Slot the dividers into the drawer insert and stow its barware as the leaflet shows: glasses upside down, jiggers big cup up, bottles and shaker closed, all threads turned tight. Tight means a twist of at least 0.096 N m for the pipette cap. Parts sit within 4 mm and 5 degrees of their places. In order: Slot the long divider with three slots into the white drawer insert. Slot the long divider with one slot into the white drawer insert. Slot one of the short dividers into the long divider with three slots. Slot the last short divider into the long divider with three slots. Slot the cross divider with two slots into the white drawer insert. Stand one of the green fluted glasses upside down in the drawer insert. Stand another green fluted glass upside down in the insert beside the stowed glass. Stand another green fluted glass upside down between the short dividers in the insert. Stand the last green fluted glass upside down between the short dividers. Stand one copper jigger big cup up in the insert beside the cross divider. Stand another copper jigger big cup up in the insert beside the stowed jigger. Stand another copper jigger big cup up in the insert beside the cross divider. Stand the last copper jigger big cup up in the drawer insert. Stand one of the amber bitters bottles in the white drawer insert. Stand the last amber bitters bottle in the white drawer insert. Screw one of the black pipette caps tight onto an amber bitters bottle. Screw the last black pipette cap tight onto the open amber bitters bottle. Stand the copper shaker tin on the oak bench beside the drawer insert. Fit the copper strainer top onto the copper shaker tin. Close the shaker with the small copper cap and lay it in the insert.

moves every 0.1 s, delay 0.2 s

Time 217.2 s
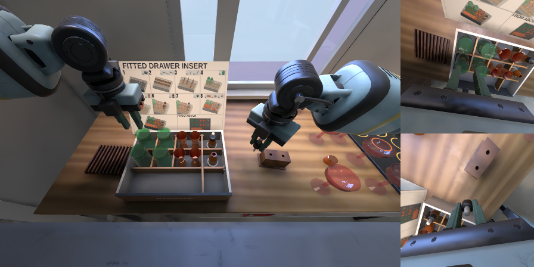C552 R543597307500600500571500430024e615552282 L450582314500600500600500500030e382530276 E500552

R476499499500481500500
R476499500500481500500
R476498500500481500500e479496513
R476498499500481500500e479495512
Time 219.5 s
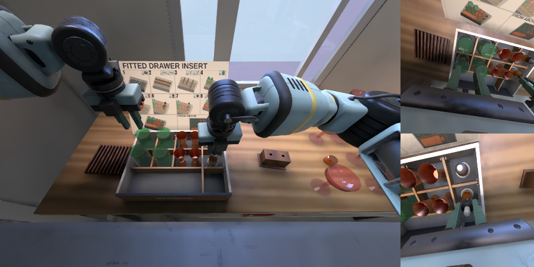C552 R512605305500600509600500507024e589556296 L450582314500600500600500500030e382531276 E500552

R500507500502493499500
R500505500500483498500
R500502501500468495500
R500501502501455493500
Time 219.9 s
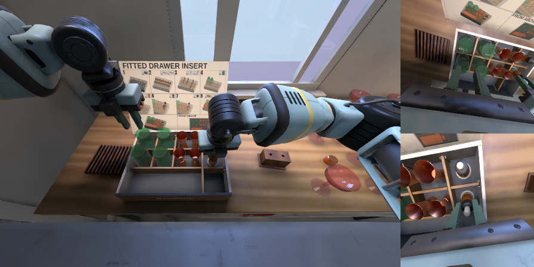C552 R512610305499599514599499516024e590557295 L450582314501600500600499500030e382530276 E500552

R500501502500450493500
R500501501499451493500
R500500501496464495500
R500501500492479497500
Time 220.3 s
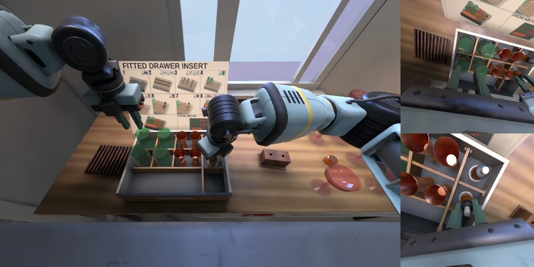C552 R512610306499599514567491574024e590554296 L450582314500600500600500500030e382531276 E500552

R499501500491485498500
R499502500493486499500
R500502500496491500500
hold
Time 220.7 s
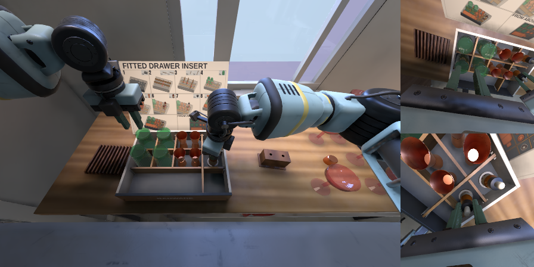C552 R512610306500600504540497592024e589554296 L450582314500600500600500500030e382530276 E500552

hold
R500500499500500500500
R500500500500501500500
R500503500500508500500
R500505500500517500500
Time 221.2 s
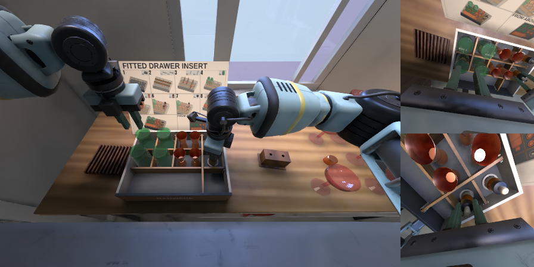C552 R512611306500600500532500595024e589554296 L450582314500600500600500500030e382530276 E500552

R500504500500532500500e500502500
R500503500500545500500e500502500
R500503500500551500500
R500503500500552500500
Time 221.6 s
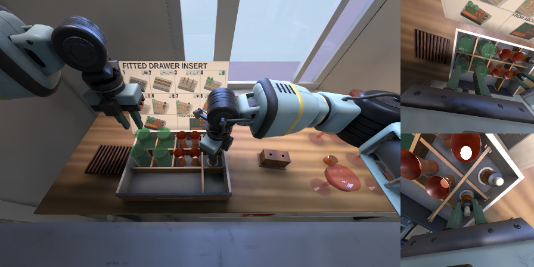C552 R512612306500600500571500570024e589555296 L450582314500600500600500500030e382531277 E500552

R500503500500552500500
R500503500500552500500
R500503500500553500500
R500503500500553500500e499504500
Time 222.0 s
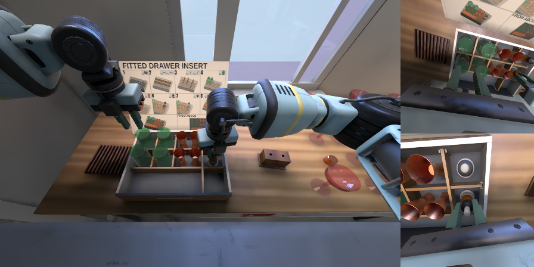C552 R512612306500600500600500509024e589557296 L450582314500600500600500500030e382530277 E500552

R500503500500552501500
R501503500500552501500
R500503500500552500500
R500503500500553500500
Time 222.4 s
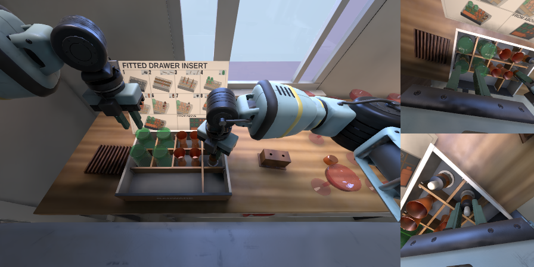C552 R512612306500600500576500436024e588558296 L450582314500600500600499500030e382530276 E500552

R500503500500552501500
R500503500500553501500
R500503500500553500500e500505499
R500503500500552500500
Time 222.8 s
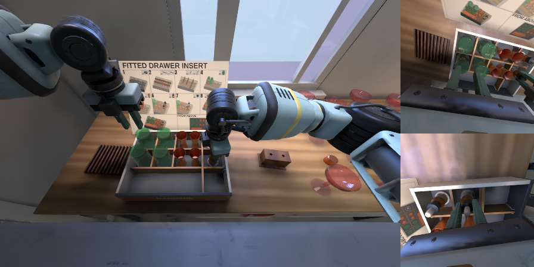C552 R512612306500600500497500400024e588562295 L450582314500600500600500500030e382530276 E500552

R500504500500552501500
R500504500500552501500
R500504500500552501500
R500504500500552500500
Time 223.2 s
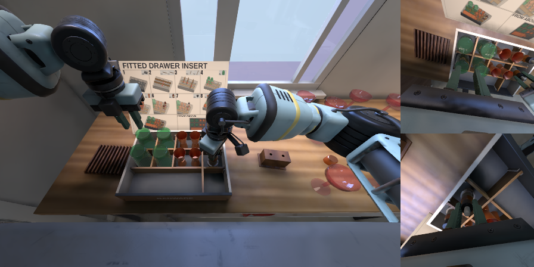C552 R512612306500600500434500425025e588564295 L450582314501600500600499500030e382530277 E500552

R500504500500553500500
R500504500500553500500e500507498
R500504500500553501500
R500504500500552501500e500500500
